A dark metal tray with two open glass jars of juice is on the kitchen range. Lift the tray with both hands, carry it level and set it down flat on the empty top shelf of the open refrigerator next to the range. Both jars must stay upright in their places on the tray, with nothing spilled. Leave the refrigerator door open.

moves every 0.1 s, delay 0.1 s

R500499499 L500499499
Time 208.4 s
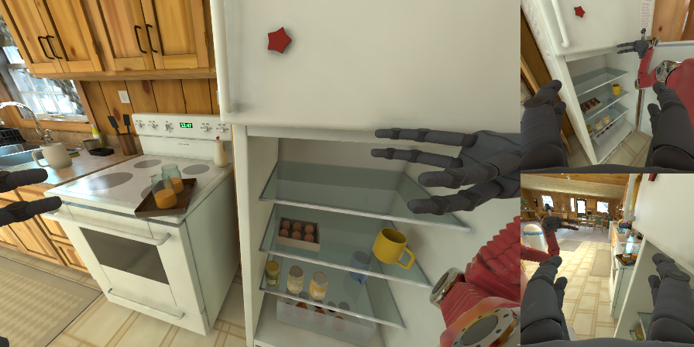C525 R553518306404510525524488596126t518426647i518574647m482574647r482426647e612594300 L453522273581507558557512418126t518574647i518426647m482426647r482574647e394599235

L500499501498500500500t500496500i500504500m500504500r500496500
L499500504494499500500t500493500i500508500m500508500r500492500
L499501508489498500500t500490500i500510500m500510500r500490500
L498503512484498499500t500490500i500510500m500510500r500490500
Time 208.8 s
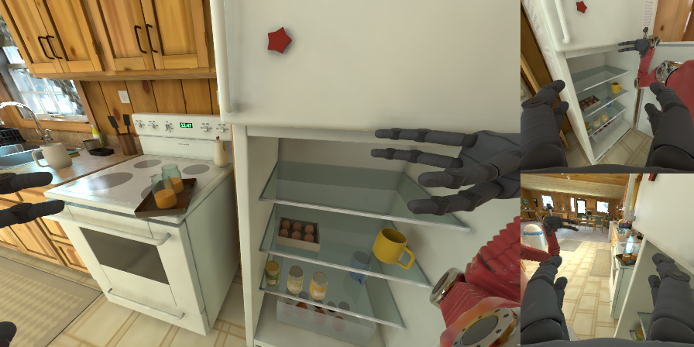C525 R553518306404510525524488596126t518426647i518574647m482574647r482426647e612594300 L453523274581511558557507418120t518568647i518432647m482432647r482568647e393597235

L497504516479496499500t500491500i500510500m500510500r500490500
L497505519475493499500t500494500i500510500m500510500r500490500
L497505521474491498500t500495500i500511500m500511500r500489500
L496506521474489498500t500494500i500511500m500511500r500489500e489474508
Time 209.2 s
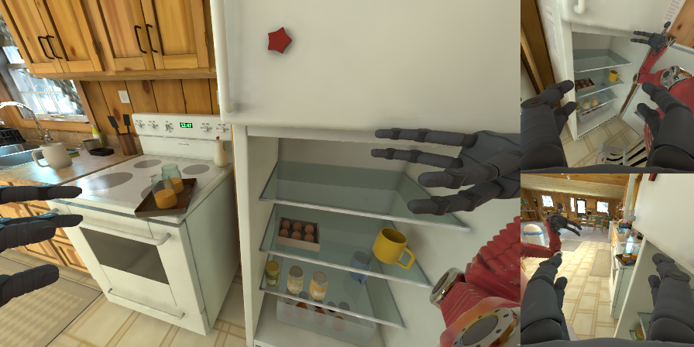C525 R553518306404510525524488596126t518426647i518574647m482574647r482426647e612594300 L452525282577529557563479425097t518557647i518445647m482445647r482555647e386588236

L496507522474487498500t500493500i500511500m500511500r500489500
L497507523476486498500t500492500i500511500m500511500r500489500
L497507523477484497500t500492500i500511500m500511500r500488500
L497507523477482497500t500492500i500512500m500512500r500488500
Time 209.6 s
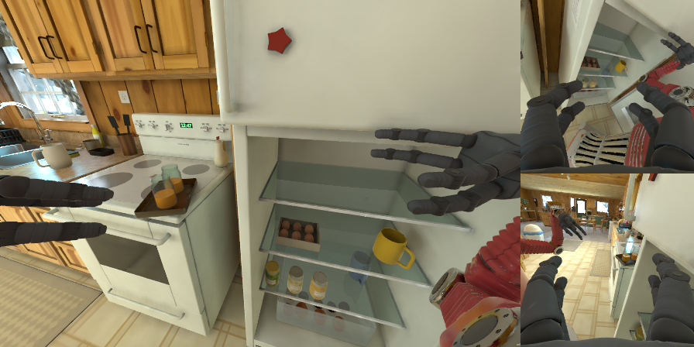C525 R553518306404510525524488596126t518426647i518574647m482574647r482426647e611594300 L450530292567548556574453452075t518549647i518458647m482458647r482542647e382577240

L497508523479482497500t500492500i500505500m500505500r500495500
L497509524480480497500t500492500i500505500m500505500r500495500
L497510525481479497500t500491500i500503500m500503500e495476505
L497510526482478497500t500499499i500503499m500503499r500497499e496476505
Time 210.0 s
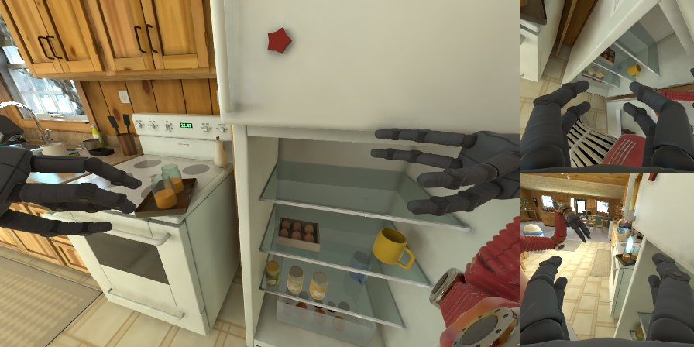C525 R553518306404510525524488596126t518426647i518574647m482574647r482426647e611594300 L448535303553564555580440493056t518538647i518466647m482466647r482533647e381567244

L496511526484477496500t500489498i500518496m500518496r500482496
L497512526485476496500t500498500i500501500m500501500r500499500e503480509
L497512527486476497500t500497500i500503500m500503500r500498500e501477508
L496512528487475497500i500492502m500492502r500508502
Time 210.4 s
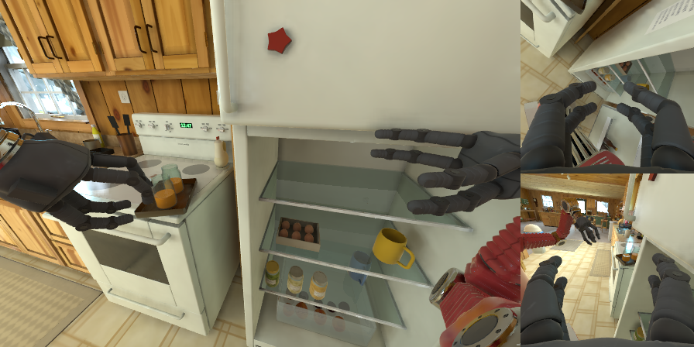C525 R553519306404510525524488596126t518426647i518574647m482574647r482426647e611594300 L446541315538576554571439535041t518531646i518475646m482475646r482525646e381557247

L497513529488474497500
L497514530489473498500e509480513
L496515530491473498500r500502500e509481512
L495516531493473499500
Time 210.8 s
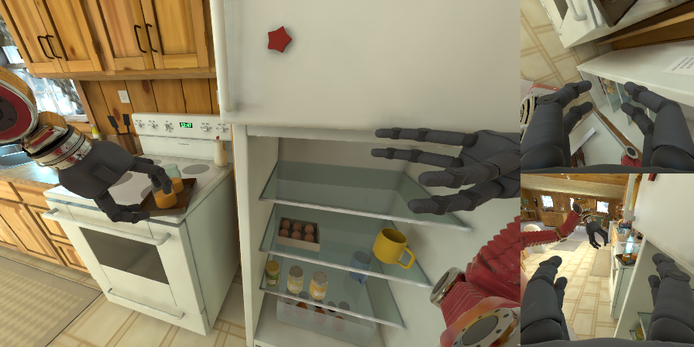C525 R553518305404510525524488596126t518426647i518574647m482574647r482426647e612594300 L444547328520584550547447570046t518531646i518469647m482469647r482531647e384549253

L496518532494473499500
L497518534495471500500
L496519534496472501500
L495519533498472501500
